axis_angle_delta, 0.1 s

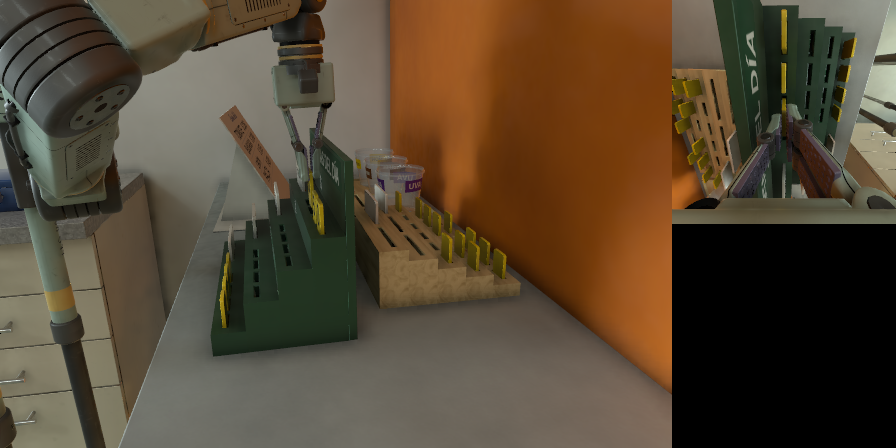R 565 -30 219, 2 0 -100, -100 -2 -2, 4. Base. Camera 504 -763 359, 13 95 -30, 99 -14 -4

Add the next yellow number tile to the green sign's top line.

position: 0.0 0.0 -0.4; rotation: -1.00 -0.07 0.01 0.4; gripper: 0.0
base: 0.0 0.0 0.0
